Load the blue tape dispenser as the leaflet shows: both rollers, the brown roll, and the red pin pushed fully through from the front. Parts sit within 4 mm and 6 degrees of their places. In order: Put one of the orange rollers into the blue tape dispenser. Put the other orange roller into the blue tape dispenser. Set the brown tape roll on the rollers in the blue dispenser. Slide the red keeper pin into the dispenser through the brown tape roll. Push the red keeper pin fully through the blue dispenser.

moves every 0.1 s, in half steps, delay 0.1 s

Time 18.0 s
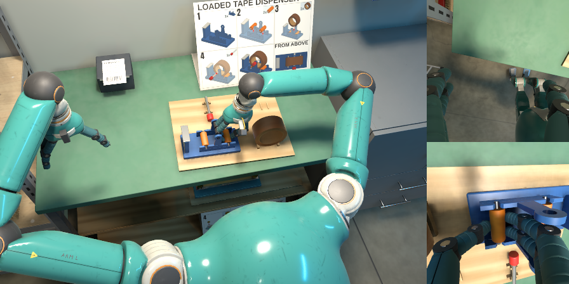C557 R521746418479598496404479481018t500482646i512517647m488517647e608692425 L423701373500600500592500539126t500575645i512426647m488426647e407671305

R500476500t500497500i500504500m500504500
R500450500t500492500i500508500m500507500
R500426500t500484500i500515500m500515500
R504410502t500478500i500521500m500521500e495456488
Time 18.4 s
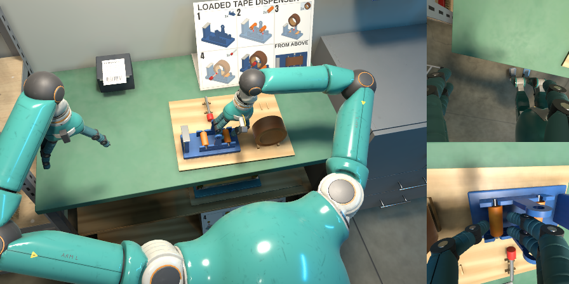C557 R521739418479598496404479481030t500476646i512523647m488523647e607689424 L423701373500600500592500539126t500575645i512426647m488426647e407671305

R520410502500500496500t500474500i500525500m500526500
R540420503501500492500t500475500i500527500m500527500
R569452506503502488500t500474499i500527499m500526499
R591484508502502482500t500483500i500518499m500518499
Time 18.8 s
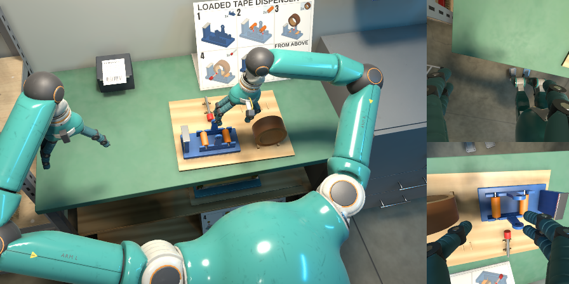C557 R527721419483598497403483481091t500446646i512553648m488554648e612681421 L423701373500600500592500539126t500575645i512426647m488426647e407671304

R599502510502500480500
R595508510504500480500t500497500
R581516507503500484500e550500474
R561520505501500490500
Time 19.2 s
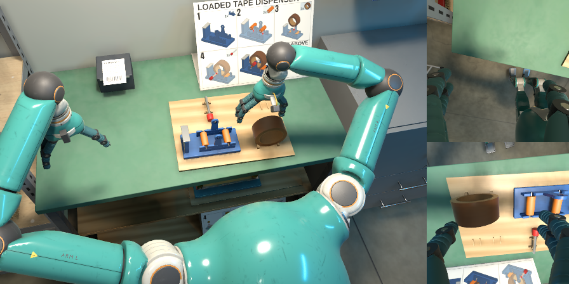C557 R548721421497600500402497482117t500432646i512566647m488567647e624682415 L423701373500600500592499539126t500575645i512426647m488426647e407671304

R532514503
R510506501
hold
hold
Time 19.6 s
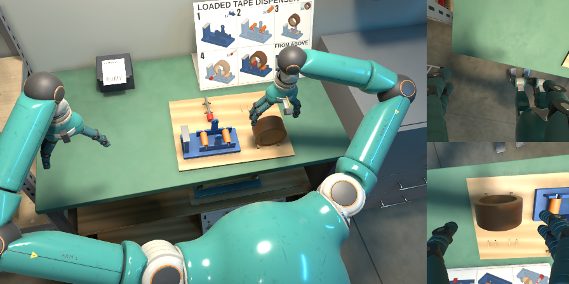C557 R555724422499600500402499481118t500432646i512567647m488567647e628682414 L423701373500600500592499539126t500575645i512426647m488426647e407671304

R498524500
R498550502
R498562502
R498562500
